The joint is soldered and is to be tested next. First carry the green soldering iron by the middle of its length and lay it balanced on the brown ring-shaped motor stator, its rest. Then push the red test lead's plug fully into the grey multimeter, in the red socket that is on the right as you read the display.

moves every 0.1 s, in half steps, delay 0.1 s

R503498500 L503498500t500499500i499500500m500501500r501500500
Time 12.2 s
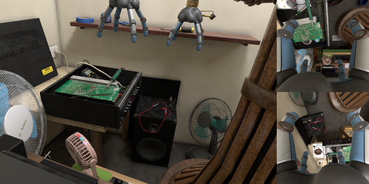C527 R567559525500600500410500457195t500390679i609500679m500609679r391500679e671492512 L485545481500600500590500543195t500610679i610500679m500390679r390500679e481480377

L498498510t500494500i494500500m500506500r506500500
L493498524t500488500i488500500m500512500r512500500
L490498535t500489500i488500500m500512500r512500500
L487498538t500491500i489500500m500511500r511500500
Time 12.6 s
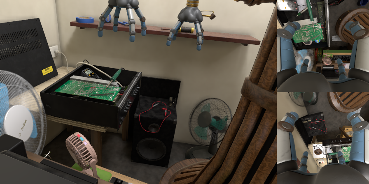C527 R567559525500600500410500457195t500390679i609500679m500609679r391500679e670492512 L483544486500600500590500543178t500599679i599500679m500401679r401500679e480481382

R503500497 L491498528t500494500i489500500m500511500r511500500
Lt500495500i489500500m500511500r511500500
R503498497 Lt500495500i489500500m500511500r511500500
Lt500493500i489500500m500511500r511500500
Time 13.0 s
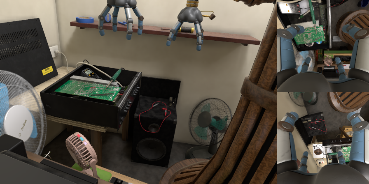C527 R567559525500600500410500457195t500390679i609500679m500609679r391500679e670492512 L482544489500600500590500543158t500592679i586500679m500414679r414500679e480481385

Lt500492500i489500500m500511500r511500500
Lt500491500i488500500m500511500r512500500
Lt500491500i488500500m500512500r512500500
L504498499t500491500i488500500m500512500r512500500e493496504
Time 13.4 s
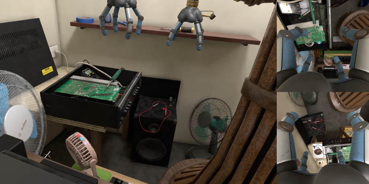C527 R567559525500600500410500457195t500390679i609500679m500609679r391500679e670492512 L482544489500600500590500543135t500581679i573500679m500427679r427500679e480481385

Lt500491500i488500500m500512500r512500500
L504496499t500491500i488500500m500512500r512500500
Lt500491500i488500500m500512500r512500500
Lt500489500i488500500m500512500r512500500
